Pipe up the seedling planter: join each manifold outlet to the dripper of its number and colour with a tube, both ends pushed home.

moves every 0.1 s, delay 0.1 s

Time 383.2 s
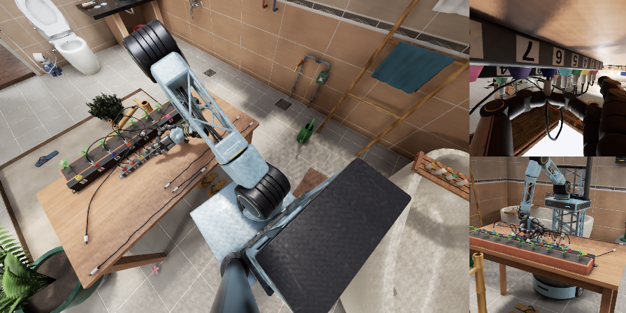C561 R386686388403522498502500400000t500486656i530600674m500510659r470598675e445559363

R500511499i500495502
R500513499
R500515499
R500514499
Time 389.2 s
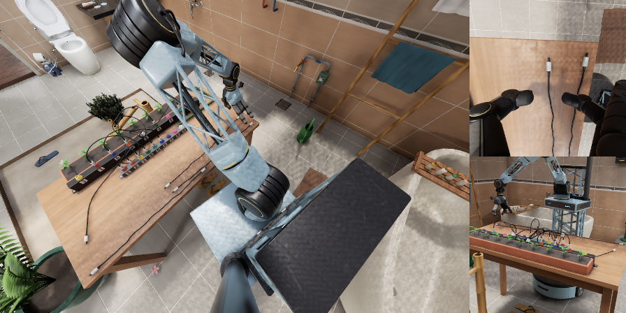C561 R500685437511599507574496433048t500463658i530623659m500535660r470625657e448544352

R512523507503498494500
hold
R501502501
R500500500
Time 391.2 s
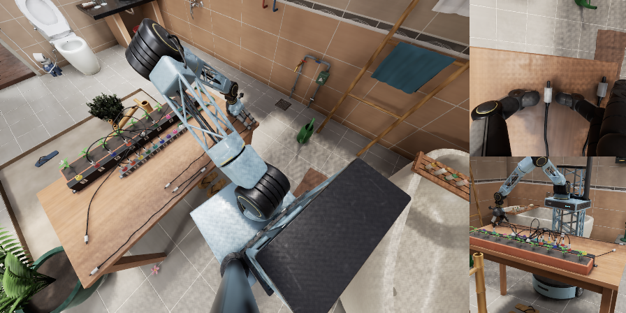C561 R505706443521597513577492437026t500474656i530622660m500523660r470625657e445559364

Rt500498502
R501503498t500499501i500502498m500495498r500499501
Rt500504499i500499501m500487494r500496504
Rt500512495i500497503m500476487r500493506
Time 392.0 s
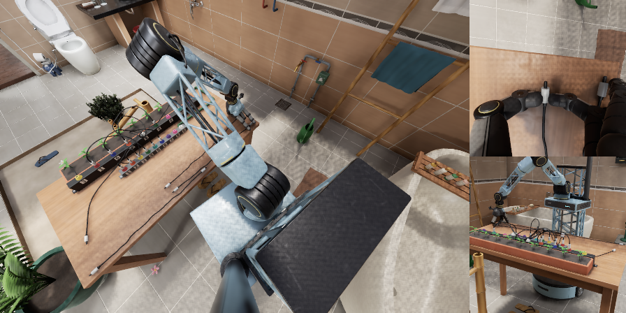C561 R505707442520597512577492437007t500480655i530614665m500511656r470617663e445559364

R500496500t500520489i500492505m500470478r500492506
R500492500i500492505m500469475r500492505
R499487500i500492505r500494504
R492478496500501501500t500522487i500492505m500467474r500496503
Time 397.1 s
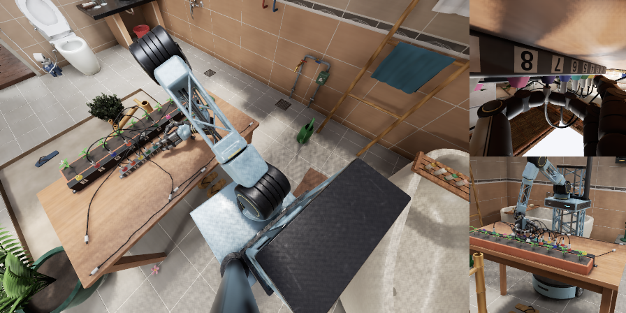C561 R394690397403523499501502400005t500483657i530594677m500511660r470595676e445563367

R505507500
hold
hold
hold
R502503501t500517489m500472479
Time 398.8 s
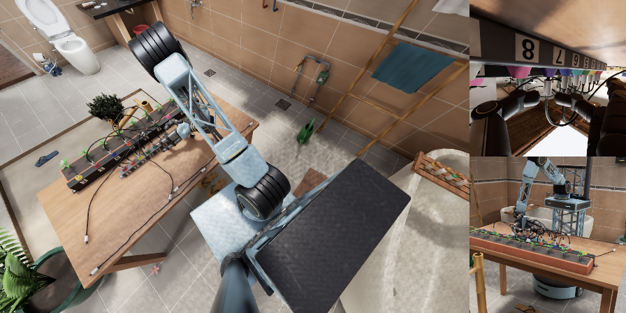C561 R394687397403523499501500400023t500475658i530614665m500521660r470616664e446561366

R499500500t500506500m500495500
R498500501
Rm500495500
Rt500503500m500495500
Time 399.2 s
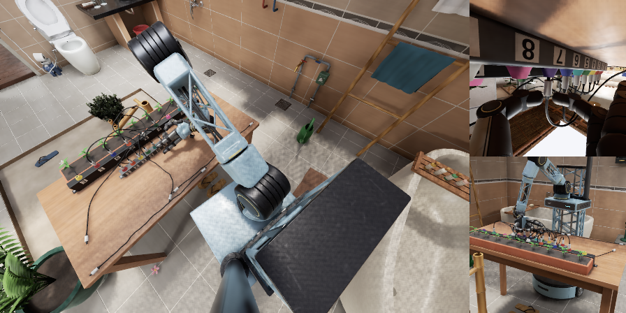C561 R393687398403523499501500400013t500481658i530625656m500517660r470625657e446561366

Rt500503500m500495500
Rt500503500m500495500
Rt500504500m500500501
Rt500502498i500499501m500495497r500499501
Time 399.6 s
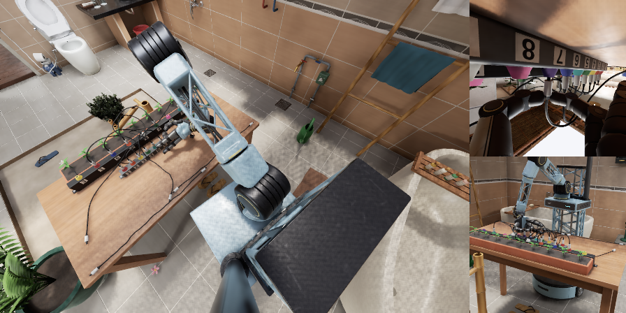C561 R393687398403523499501500400007t500483658i530625657m500513660r470625657e446561366

R503501499t500509494i500496504m500484490r500494505
R505502499t500514490i500492507m500475482r500493506
R504504499t500518488i500491508m500471479r500492506
R502507500t500519487i500492507m500470477r500492506
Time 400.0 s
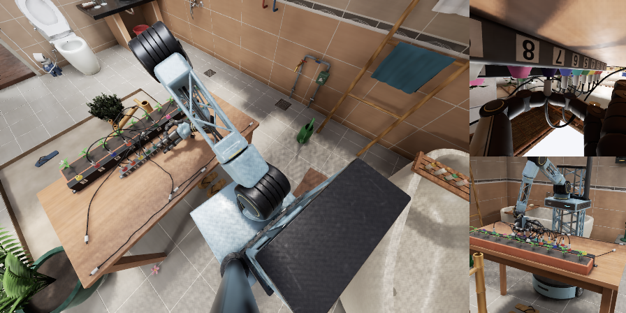C561 R395687398403523499501501400001t500485656i530620661m500510658r470620661e446561366

R501510500t500521486i500491507m500467474r500492506
R501512500t500521486i500493505r500492505
R500514499r500492505
R500517499i500497502r500492505
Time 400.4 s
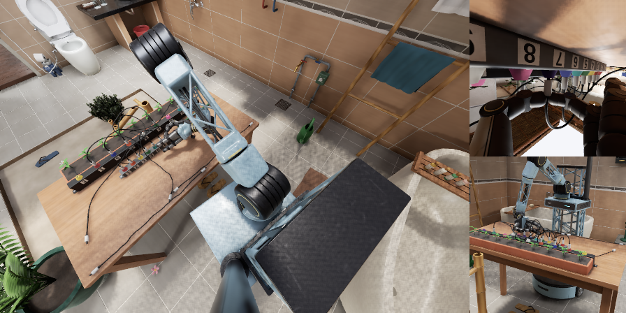C561 R394687398402522499501501400000t500486655i530610669m500510658r470610668e446562367

R501520499i500497502r500492505
R501520500t500521486r500492505
R503513499t500522486m500466473r500491504
R503509499
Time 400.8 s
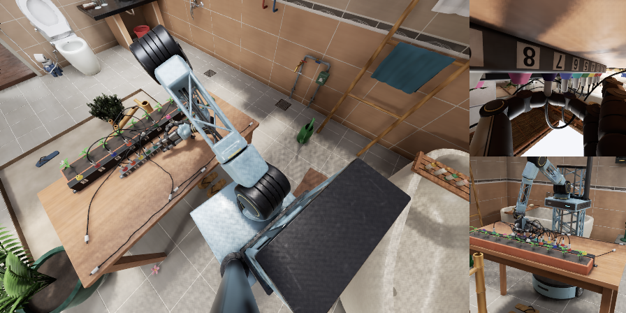C561 R394689398403522499501502400000t500486656i530607671m500510658r470601674e445563368

R503508499
hold
hold
R501504500
R500500500
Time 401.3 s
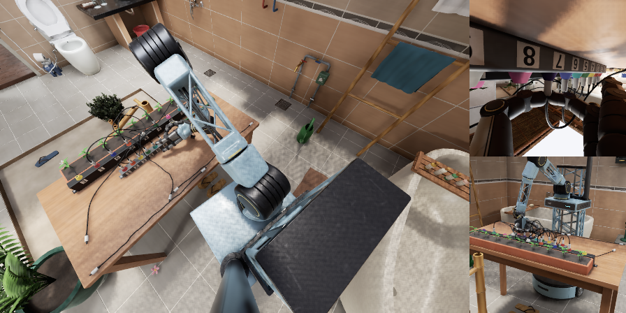C561 R394688398403523499501501400000t500487656i530607671m500510659r470595676e446562367

R500499500
R500498500
hold
Rt500521486i500499500m500467474r500499501
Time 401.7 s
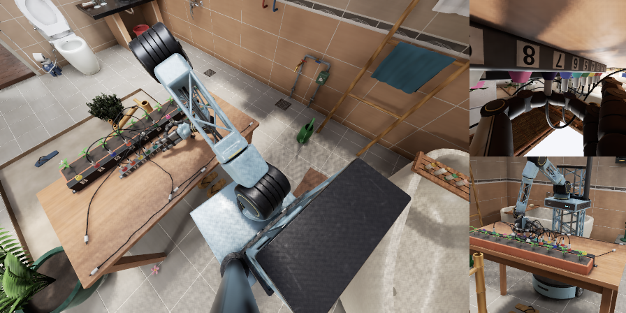C561 R394688397403523499501501400000t500487656i530607671m500510659r470595676e446561366

Rt500518489i500497502m500471479r500495503
R500498500t500515492i500494503m500475484r500492503
Rt500512494i500493504m500479488r500492503
Rt500510495i500498501m500482490r500497501
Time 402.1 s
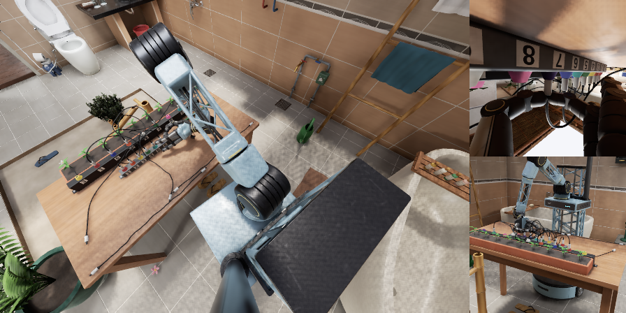C561 R394688397403523499501500400000t500487657i530604673m500510659r470591678e446562367

R501497500i500499500r500503499
hold
Rt500512493m500479487r500505498
Rt500515491i500498501m500476484
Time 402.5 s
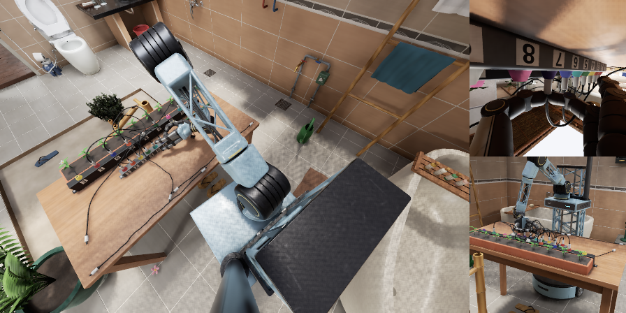C561 R394687397403523499501500400000t500486657i530600675m500510660r470590678e447561367

Rt500517489m500473481r500503499
Rt500519487i500498501m500470477
Rt500515489i500501499m500474481r500504498
Rt500501496i500512493m500493492r500515492
Rt500484501i500516490m500516499r500521488
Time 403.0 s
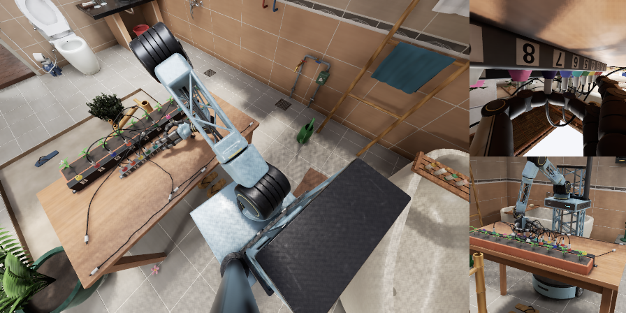C561 R394687397403523499501500400000t500487657i530599675m500510660r470595676e447561367

Rt500477501i500516490m500525500r500519488
Rt500475502i500515489m500528502r500516489
Rt500485501i500513490m500516502r500512491
Rt500494501m500505501r500509493
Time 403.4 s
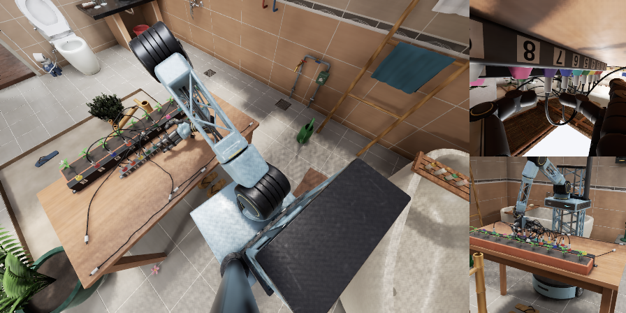C561 R394687398403523499501501400044t500466658i530618662m500533660r470619662e447561366

Rt500499500
R500499500r500501499
Rm500499500
R501497499
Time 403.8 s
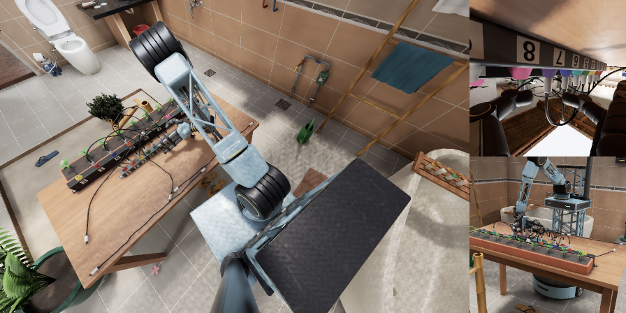C561 R394687398403523499501500400049t500463658i530625657m500535660r470625657e447561366

R503496499
R510490500499502500500
R522484500498505500500
R535473499497507500500
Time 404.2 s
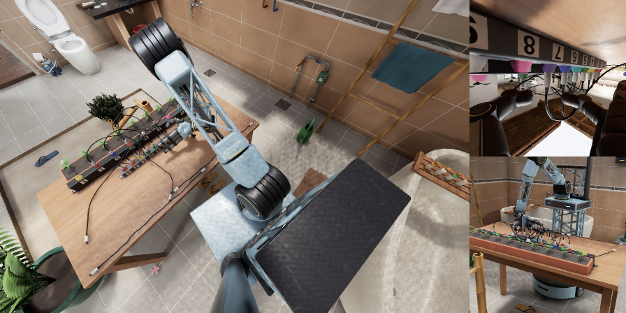C561 R397684398403523501499500400049t500463658i530625657m500535660r470625657e448559366

R544462498496507499500
R539453496497503499500e530454480
R526448490498496497500e529451469
R512451481499489495500e526451461
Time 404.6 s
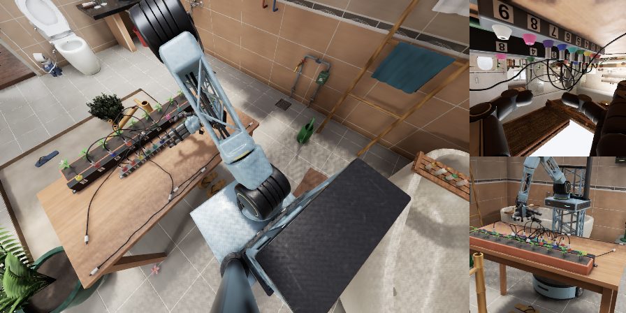C561 R413668396403524507492495400049t500463658i530625657m500535660r470625657e458544361

R505461462499484491500e522455456
R501474446500479487500e518459451
R498485436502475484500e515464449
R498492435505474482500e514469448
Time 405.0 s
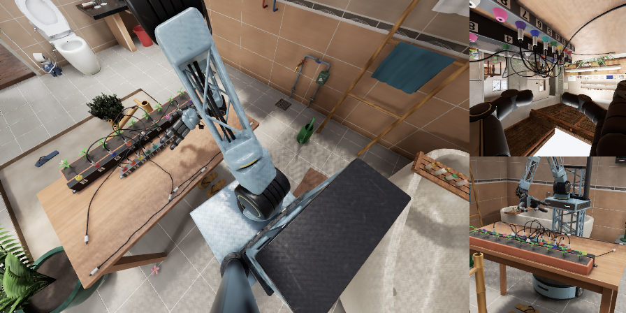C561 R415653379409538484515494401049t500463658i530625657m500535660r470625657e468525343

R498497438508473481500
R498501441511473481500
R498507445513473482500
R498512448514473483500
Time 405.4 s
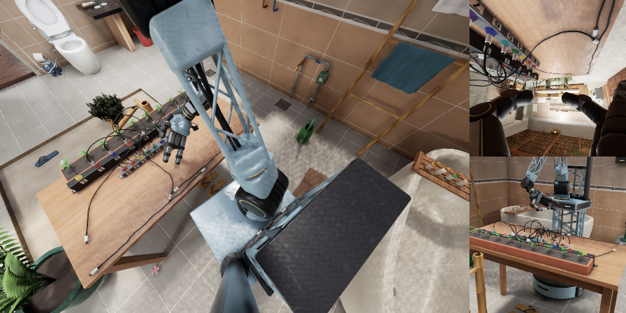C561 R415653353432562461548498412049t500463658i530625657m500535660r470625657e474513323

R497517450515473484500
R496522452516473485500
R496528454517473487500
R497533457516472488500
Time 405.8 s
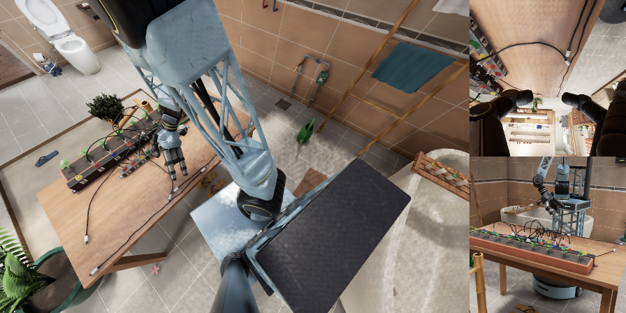C561 R415662332464583457578501437049t500463658i530625657m500535660r470625657e475509308

R497539458516472488500
R497545460516473489500e460517469
R497552461514473491500e452523468
R498552465512475492500
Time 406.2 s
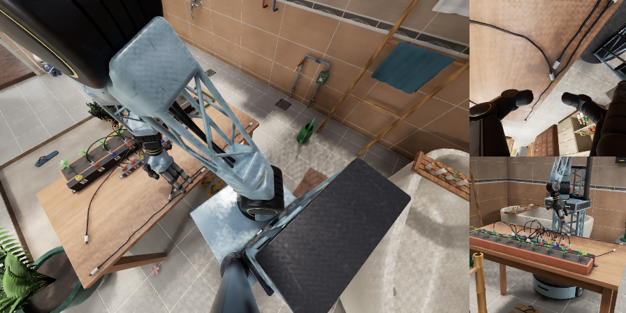C561 R414680315493595468596497472049t500463658i530625657m500535660r470625657e463513297

R499542473507482494500
R501528482503490496500
R501513492501496498500
hold
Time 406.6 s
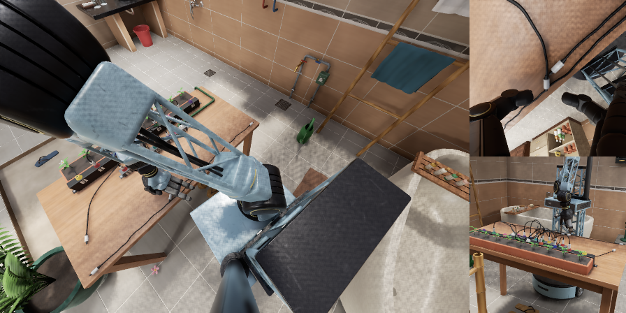C561 R415695305508597477599491495049t500463658i530625657m500535660r470625657e446523288

hold
hold
hold
hold
R500501500
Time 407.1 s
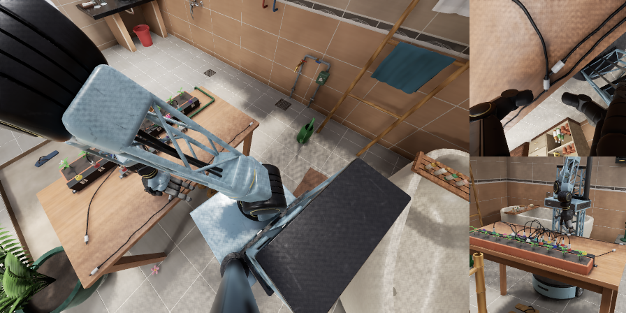C561 R415696305508597477599491495049t500463658i530625657m500535660r470625657e445524287

hold
hold
hold
R501506501500499501500t500502500m500498500
R501512501500497501500t500506500m500494500
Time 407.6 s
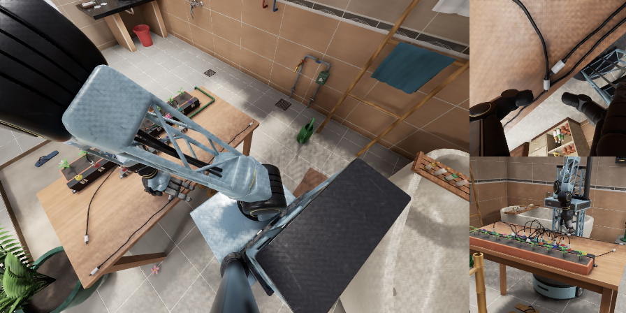C561 R414696305508597477599491495049t500463658i530625657m500535660r470625657e445524287

R501516501500496500500t500509500m500491500
R500516501500497500500t500510500m500490500
R501515501t500506500m500495500
R500513501500499501500t500504500m500496500
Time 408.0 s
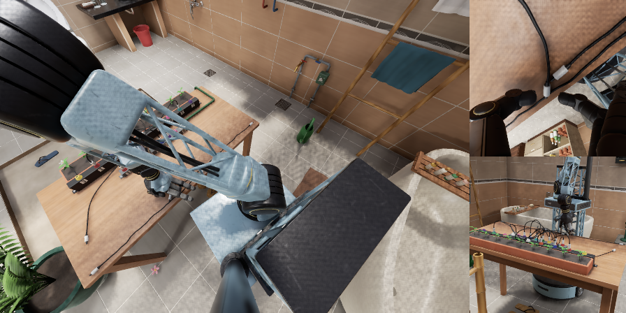C561 R415702305508597478600491499034t500470658i530625657m500527660r470625657e441527290

R493508500
R487503500500500500500t500502500
R484500500t500500499i500499500m500496499r500499501
R485499500t500504497i500497503m500490496r500496504
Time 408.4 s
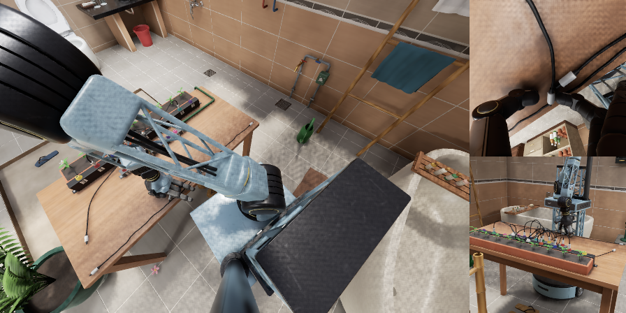C561 R412705305508597478600492500026t500474658i530625657m500523660r470625657e437531291

R490500500i500494505m500491496r500493506
Rt500501500i500501499m500502501r500501499
R501501500i500502498
R504502500i500505496m500507503r500505496
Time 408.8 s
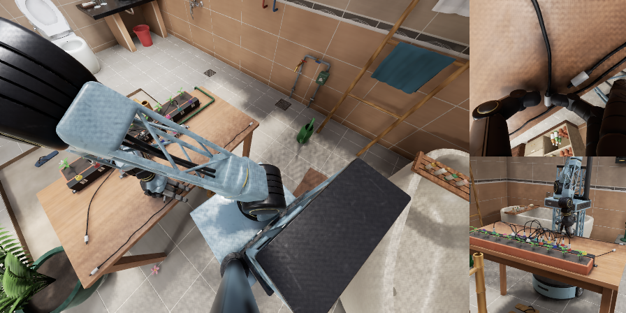C561 R408705305508597478600492500016t500476656i530619662m500516657r470618662e436532289

R504504500t500499501i500505496r500504496
R502505500i500504496
Ri500502498r500502498
hold
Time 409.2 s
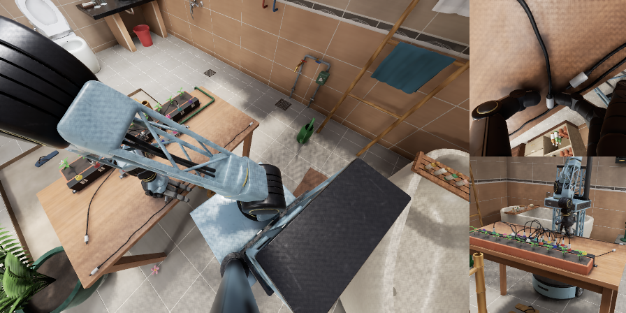C561 R408706305508597478600492500023t500476657i530623658m500522660r470624658e435532290

Rt500499502i500503497
hold
R501503499t500500502i500502498m500498500
R502503494t500504502m500495500
R503503488
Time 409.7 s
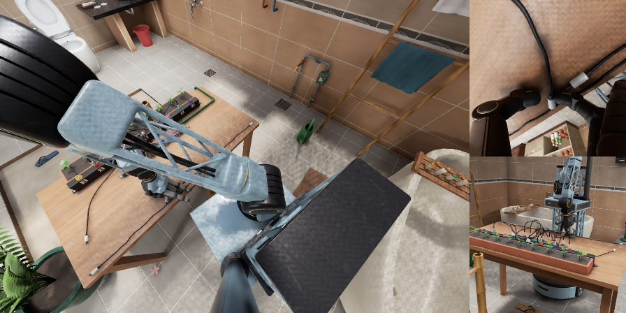C561 R408706305507597478600493500022t500476656i530622660m500522660r470625657e435532290

R503503489t500503502i500503497m500495500
Rt500502502m500495500
Rt500501502m500495500
Rt500501502m500495500
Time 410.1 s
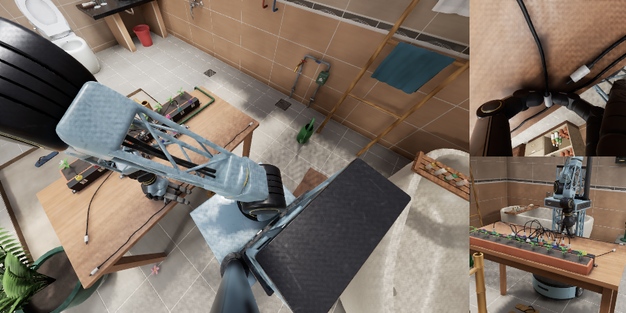C561 R409707302507597478600492500011t500481656i530621660m500516660r470625657e436532289

Rt500497501m500499499
R501502499t500506497i500502498m500486492r500496503
R501500499t500515491i500499501m500474481r500493506
R501496499t500522486i500495504m500466473r500493506
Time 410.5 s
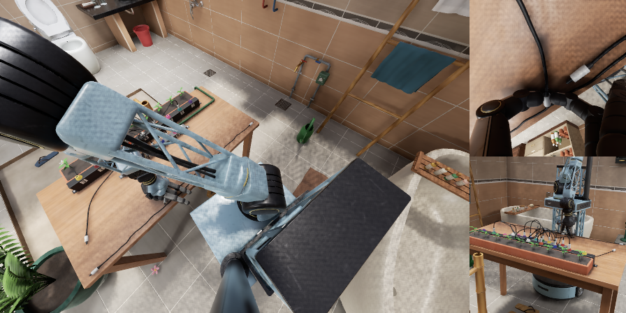C561 R409707302508597478600492500007t500482656i530620661m500512659r470623658e436532289

R501491500i500493506m500468475r500492506
R500487500t500520488i500491507m500470478r500492506
R500482500t500516491i500492506m500474482r500492506
R501479500t500513493i500490507m500478486r500492505
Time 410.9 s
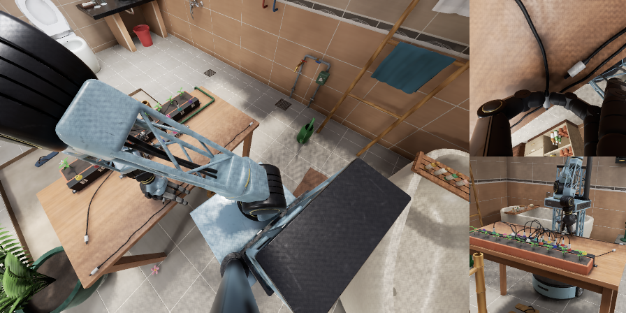C561 R409703302508597478600492500005t500484656i530612668m500512659r470614666e438530287

R501480500t500509495i500494504m500482490r500492505
R500485500i500497502m500483491r500492505
R499492500i500501499m500483490r500492505
R500497500r500492505
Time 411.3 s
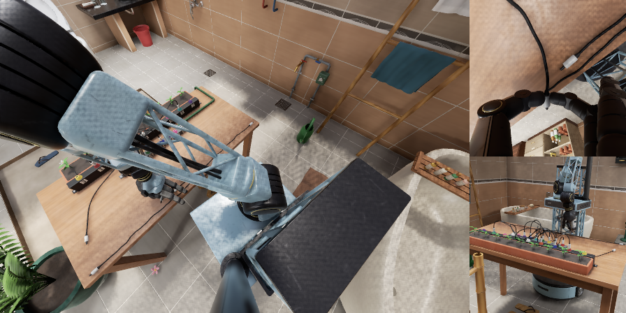C561 R409695302508597478600492500005t500483656i530605672m500512660r470604672e444525285

hold
hold
R500496500
R500491502i500505496r500500499
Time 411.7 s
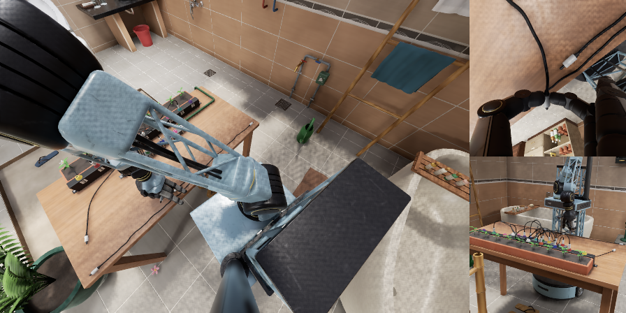C561 R409695302508597478600492500005t500483656i530602674m500512660r470598676e445524285

R501480510499503503500
R503470519499507506500
R505459531498510508500r500497501
R506452539498512510500
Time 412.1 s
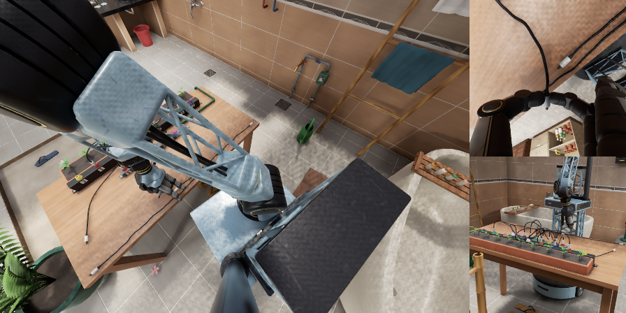C561 R410685307501597476600497494005t500483656i530601674m500512660r470598675e452519287

R505452545499513511500t500511494m500481489
R506455549501514511500
R506462552504512510500t500512493m500479487
R506467556507510510500t500514491m500476484
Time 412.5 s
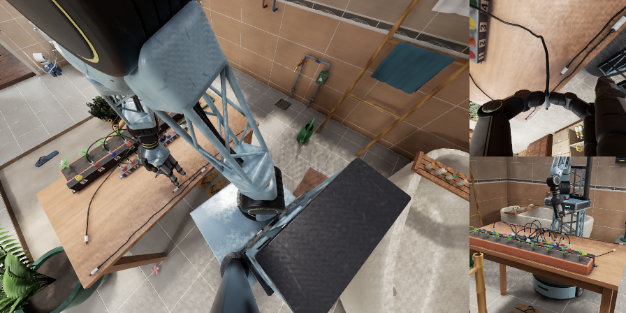C561 R412666326481596478596513475005t500483656i530601674m500512660r470595676e473508295

R506475560512507510500t500517490m500473481
R506481561517505509500t500519488m500470478
R506488562520503506500t500521486m500467474
R505493563522502504500t500522485m500466472
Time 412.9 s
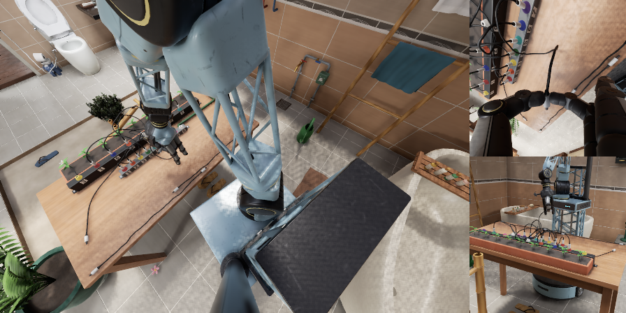C561 R414656352467594497590531470005t500484656i530601674m500512660r470595676e487503298

R505498563523501502500t500523485m500464472
R505501560522500501500
R504501545517500500500
R502501527511500499500
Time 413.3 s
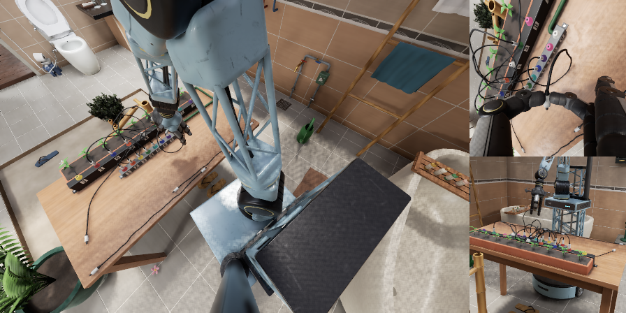C561 R416655378464590525589541481004t500484657i530601674m500512660r470595676e488503301

R500500516508500499500
R500501514507500499500
R501501515506500499500t500521486i500506497m500467475r500498501
R501501515506500499500t500518488i500503498m500471479r500493503
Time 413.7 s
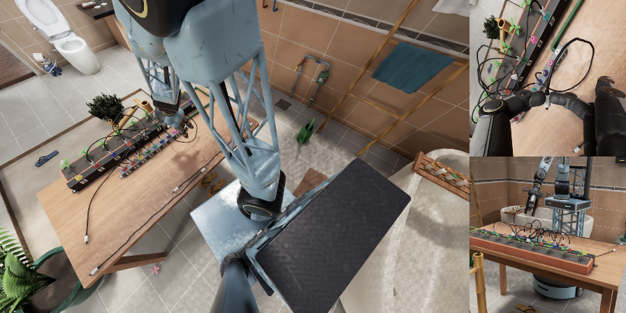C561 R417655385466587534590541485004t500484657i530601674m500512660r470595676e486504304

R501500514506500500500t500515491i500501500m500475484r500491503
R501501515506500500500t500511493i500498501m500480488r500494502
R502500518506500499500t500512493i500499501r500501500
R501499522508499499500i500502499m500479487r500504499
